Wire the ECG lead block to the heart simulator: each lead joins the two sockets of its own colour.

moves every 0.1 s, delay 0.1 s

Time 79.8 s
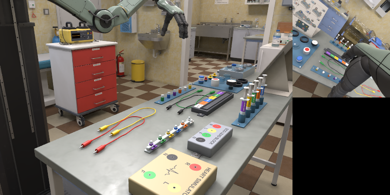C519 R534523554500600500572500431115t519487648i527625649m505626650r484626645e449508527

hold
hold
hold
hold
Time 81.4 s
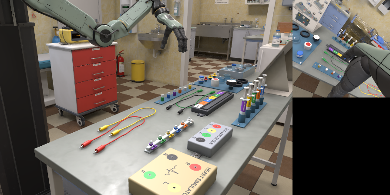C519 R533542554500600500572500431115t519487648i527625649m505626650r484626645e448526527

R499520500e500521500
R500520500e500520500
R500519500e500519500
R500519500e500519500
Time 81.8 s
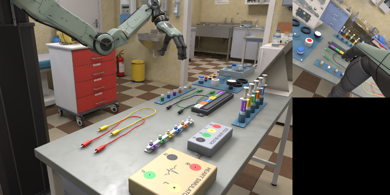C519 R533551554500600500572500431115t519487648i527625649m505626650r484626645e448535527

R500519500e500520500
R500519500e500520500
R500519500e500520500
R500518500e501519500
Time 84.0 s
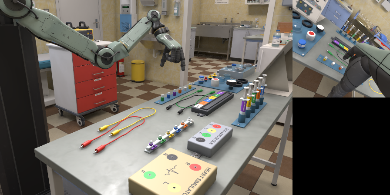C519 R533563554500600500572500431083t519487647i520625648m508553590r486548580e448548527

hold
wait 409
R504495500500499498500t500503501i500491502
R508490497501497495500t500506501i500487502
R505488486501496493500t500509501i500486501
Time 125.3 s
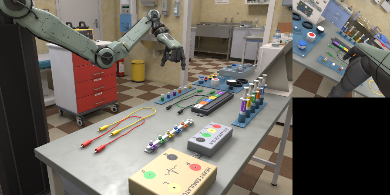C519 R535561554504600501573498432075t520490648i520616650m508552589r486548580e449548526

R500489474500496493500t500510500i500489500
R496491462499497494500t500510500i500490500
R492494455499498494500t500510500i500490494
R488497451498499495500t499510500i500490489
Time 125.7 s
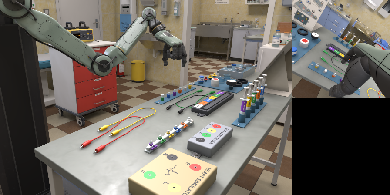C519 R534557538514599501576490436054t520503649i520600648m508552589r486548580e445558518

R486499449497499497500t500509497i502491484
R485502448496499498500t500510491i502492487
R484503449496499499500t502511484i502491493
R482504451495500500500t502509483i501491497
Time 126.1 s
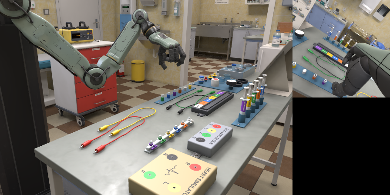C519 R528557515518598497577484438033t521518639i522588631m508552589r486548580e439569506

R481505452494500501500t502509489i501491499
R481507452493499502500t501509496
R480508453493500503500t500509499i500495500
R479509454493500504500t500507500i500497500
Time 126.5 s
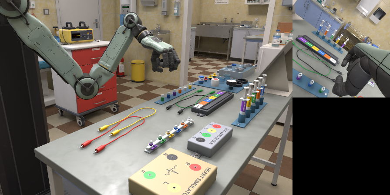C519 R519560494516598488578480440017t522530629i523578630m508552589r486548580e433576496

R479509455493500504500t500506500
R478510456492500505500t500501500i500499500
R477512458492500506500t500501500
R476513460493501507500t500498500
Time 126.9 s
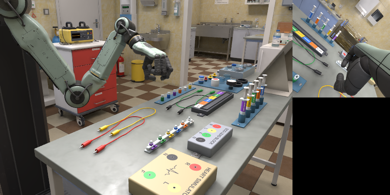C519 R509565474509597477580479443011t522534629i523577630m508552589r486548580e425582487

R476513460493501508500t501504498i501494498m500500499r500500499
R475514461494501509500t500501500i500499500m500500501r501500500
R475516463494501509500t500502499i500498499m500501500
R474517465494501510500t500501501i500503501m500500501r500500501
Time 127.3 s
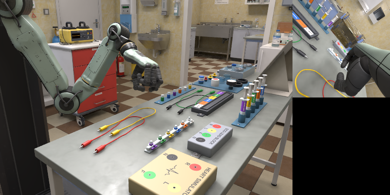C519 R498571456497595469581484444008t522536628i524574630m508552589r487548579e417586481

R474517466495501510500
R475517467495501510500
R476517468495501509500
R480516470496501508500
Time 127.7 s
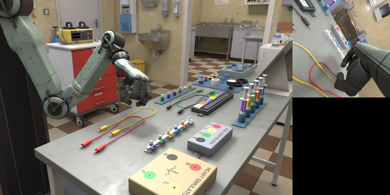C519 R486579441483591462582492444008t522537629i524576630m508552590r486548580e409589476

R483515473496501506500
R488514477496500504500
R491513481497500502500
R494510487
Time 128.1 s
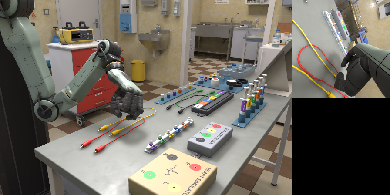C519 R480585430477588458582495444008t522537629i524576630m508552590r486548580e402591474

R496508492
R498505497
hold
R500500500
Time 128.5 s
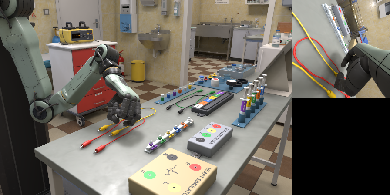C519 R479587428477587457582494444008t522537629i524576630m508552590r486548580e399591474

hold
R499501499
R496506494500499501500
R493511490
R493513488
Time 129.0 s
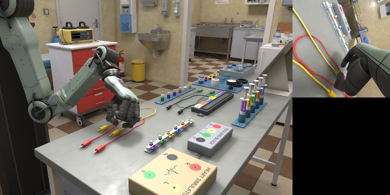C519 R477590425476587457583495444008t522537629i524576630m508552590r486548580e396592474

R494514490
R496511493
R498507496
Rt500499500i499500501
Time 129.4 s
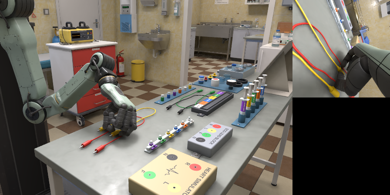C519 R475594422477587457583495444008t522537628i524576630m508552590r486548580e392592474

hold
hold
hold
Rt500503501i500498501
Rt500504501i500496501
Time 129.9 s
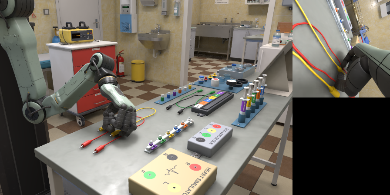C519 R476594422477587457583494445008t522537628i524575630m508552590r486548580e392592474

hold
R498503499i500501500
Rt501502500
Rt500502500
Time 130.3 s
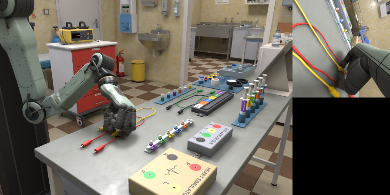C519 R475594422477587457583494444003t522541628i524574629m508552590r486548580e392592474

R499502500t500503500
Ri499501501
R500502499t500503500
hold
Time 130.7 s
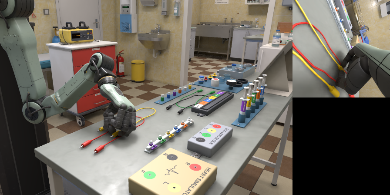C519 R475594422477587457583495444001t522544628i524575629m508552590r486548580e392592474

Rt501502500
Rt501502500
Rt500503500
R499503500t500498500i500501501
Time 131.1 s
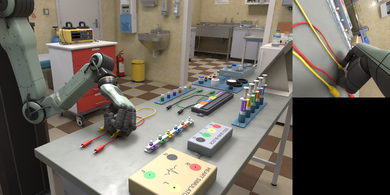C519 R475594422477587457583495444000t522546628i524575629m508552590r486548580e392592474

Rt501502498i501496499m500500498r500500498
R500503499t501507496i501492497m500499496r500500496
Rt502511495i502489496
R499503500m500500496r500500496
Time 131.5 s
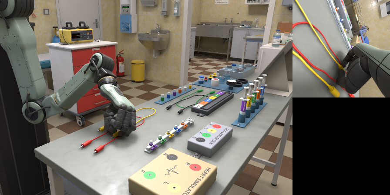C519 R475594422477587457583494444000t522546628i524574629m508552587r486548577e392592474

Rm500500496r500500497
Rm500500496r500500497
Rm500500496r500501497
hold
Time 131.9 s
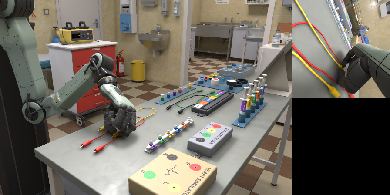C519 R475594422477587457583494444000t522547628i524574629m508552582r486548573e392592474

Rm500500496r500501497
R500498501
R502488503m500501497r500501497
R509477503501501499500
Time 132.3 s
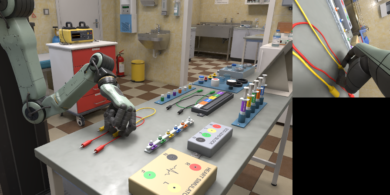C519 R475593422477587457583495444000t522546628i524574630m508552578r486550570e394592473

R517468503502504495500t501507496i501493497m500502499r500501498
R524469501503507490500t500504498i500496499m500502499r500502499
R528476499504511485500m500501499
R529484497504513482500t501505497i501495498
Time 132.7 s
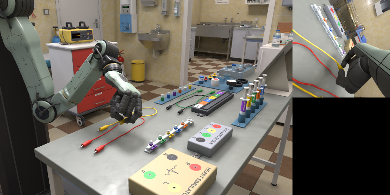C519 R484580423483591462577488438000t522546628i524573630m508554576r486552567e408589471

R528488497505514481500t501506496i501494497
R527491497505514481500t501508496i501493497
R527493497505514481500t501509495i501492496
R527494497505514480500t502510495i502490496
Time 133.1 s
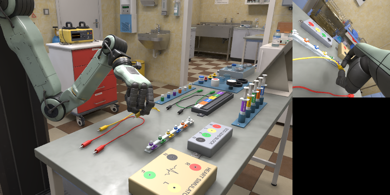C519 R497576422503596471556474421000t522546628i524573630m508554575r486552567e414587470

R527493497505514480500t502511494i502489495
R527494497505515480500
R527495497505515480500t502512493
R526496498505514480500
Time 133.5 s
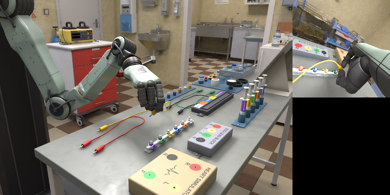C519 R511573421526594476528469409000t522546628i524573630m508554575r486552567e419585471

R527496498505514480500
R527496497505514480500
R527497497505514480500
R527497498505515480500
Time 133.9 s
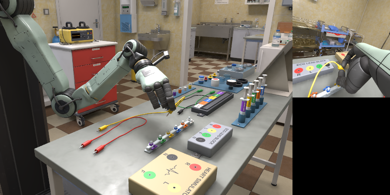C519 R523571420547585475498472404000t522546628i524573630m508554575r486552567e425583471

R528497498505515480500
R529498497505514481500
R529500497505514481500
R529502497505513482500
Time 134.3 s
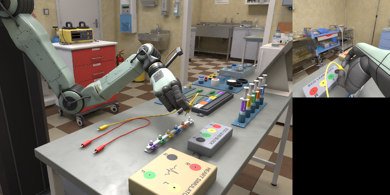C519 R537569419564570468470485406000t522546628i524573630m508554575r486552567e433579472

R529505497504511483500
R526509496503509487500
R522515495502506493500
R517517495502502497500
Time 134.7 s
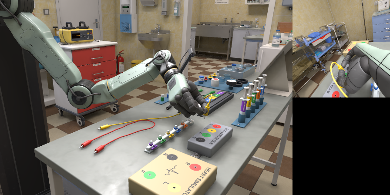C519 R550572417572557461454498411000t522546628i524573630m508554575r486552567e441573472

R510514496
R504508498
R501503500500500500500t502510495i502490496
Rt501507497i501494498
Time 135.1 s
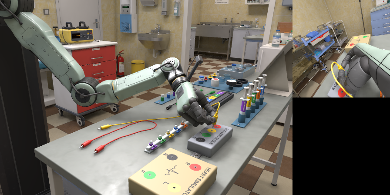C519 R554577415573556461453500412000t522546628i524573630m508554575r486552567e442572472

Rt501505498i501495498
Rt501506497
R499501501500500498500
R498502504499500495500
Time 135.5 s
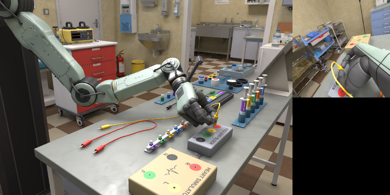C519 R554577416573556461453500412000t522546629i524573631m508554575r486552567e442573472

R498504506499500492500
R498504506499500492500
R498505505499500494500
R499506502499500497500
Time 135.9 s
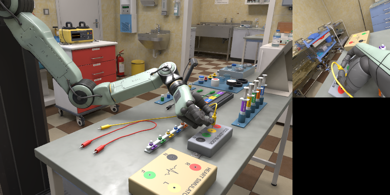C519 R553578418578547460453504412000t522546629i524573631m508554575r486552567e438576473

R500507500
R500506500
R500504500
hold
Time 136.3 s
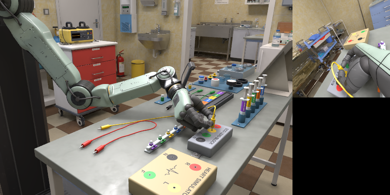C519 R553581418579546460453504412000t522546629i524573631m508554575r486552567e437576473

R500501500
hold
Ri500494497
R500501500t501508496i501493497
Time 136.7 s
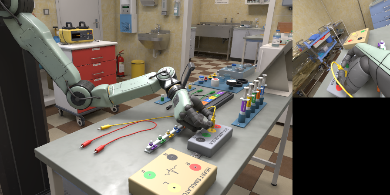C519 R553581418579546460453504412000t522546629i524573631m508554575r486552567e437576473

R500502500t501505498i501495498
R500503500t501506497
R501504500t501507497i501494497
R501505499t501508496i501493497
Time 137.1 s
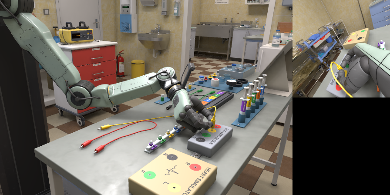C519 R553582418579546460453504412000t523546629i524573631m508554575r486552567e437576473

R501504499t500506497
Rt500503499i500497499m500500501r500499501
R500500500t499496502i499502502m500498514r500496513
Rt500500502i500498502
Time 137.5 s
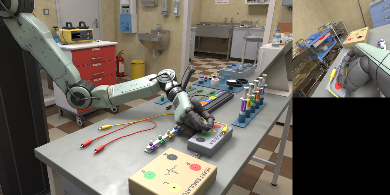C519 R553583418579546460453504412000t523552626i525568629m508554577r486551568e437576473

Rt499499502
Ri501496501r500500502
Ri501495500
R500499500t500499500i500498500
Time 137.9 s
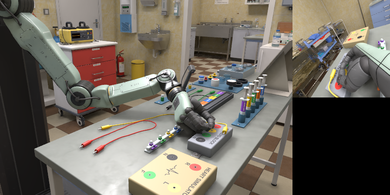C519 R553583418579546460453504412000t522550629i525566631m508552589r486548580e437576473

R500497500t500493500i499505500
R499491502t500489501i498510499
R498484504t500489499i498510499
R503479504499498503500i499506499
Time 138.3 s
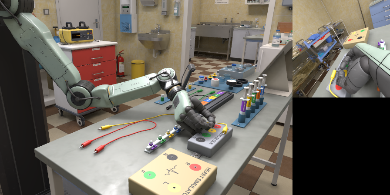C519 R553581419579546460453504412002t522541630i524572631m508552589r486548580e437576474

R511478504498495508500
R513483503496491515500
R510490502494487520500
R507494501493485522500
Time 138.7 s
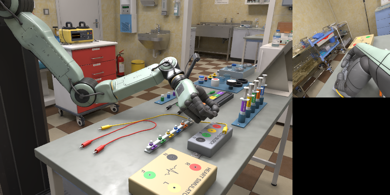C519 R557573421574557465463493408009t522536628i524576630m508552589r486548580e442572473

R506495501493485523500
R505496500493485523500
R505497500493484523500
R505497500493484522500
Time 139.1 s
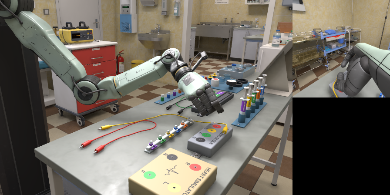C519 R559572421557577473491474404009t522536628i524576630m508552589r486548580e446569471

R505498501493484522500
R505498501493483522500
R505498501493483522500
R505498500493483522500
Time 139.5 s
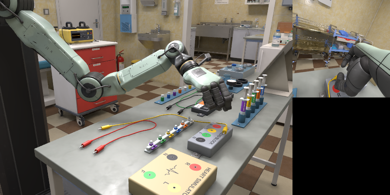C519 R560572422535591476525466409009t522536628i524576630m508552589r486548580e451565469

R505499500493483522500
R505499501493483521500
R505500501493482521500
R505501501493482521500
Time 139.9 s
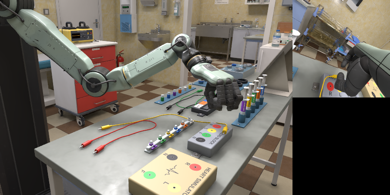C519 R561572422510595471558471424009t522536628i524576630m508552589r486548580e457559467

R505501500493482520500
R504503500493483518500
R503504500494484517500
R502506498495487514500
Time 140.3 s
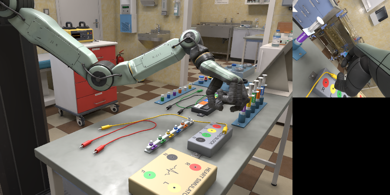C519 R563573421491592461583485446009t522536628i524576630m508552589r486548580e461553466

R502508497496490510500
R501510496497494506500
R499510495499497503500
R498507496
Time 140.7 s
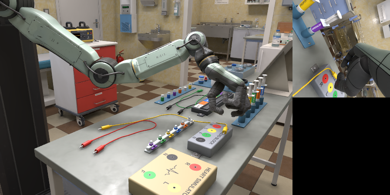C519 R563576420484587454590495457009t522536628i524576630m508552589r486548580e462552465

R499503498
hold
hold
R499507496
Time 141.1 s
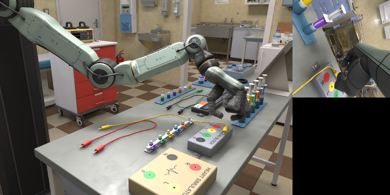C519 R563578419483587454591495458009t522536628i524576630m508552589r486548580e462552465

R498514491
R497517490500500499500
R497515491
R497511494
